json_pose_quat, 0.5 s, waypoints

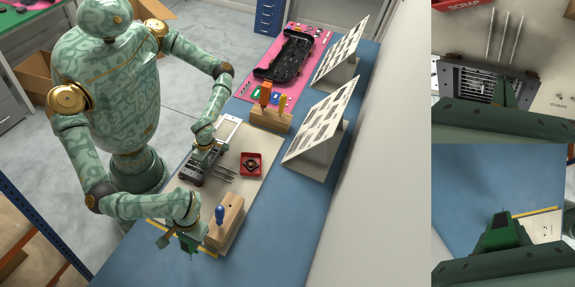R 563 -359 191, -1 0 -100, -100 1 1, 42. L 417 -2 56, 0 0 -100, 0 -100 0, 2. Base. Camera 803 -659 1057, -30 59 -75, 89 46 1
{"right": {"position": [0.563, -0.359, 0.191], "rotation": [0.004, 0.703, -0.711, -0.003], "gripper": 0.042}, "left": {"position": [0.417, -0.002, 0.056], "rotation": [0.001, -1.000, 0.002, -0.002], "gripper": 0.002}, "base": [0.000, 0.000, 0.000]}

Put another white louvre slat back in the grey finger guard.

{"right": {"position": [0.563, -0.358, 0.192], "gripper": 0.032}, "left": {"position": [0.417, -0.001, 0.055], "gripper": 0.017}}
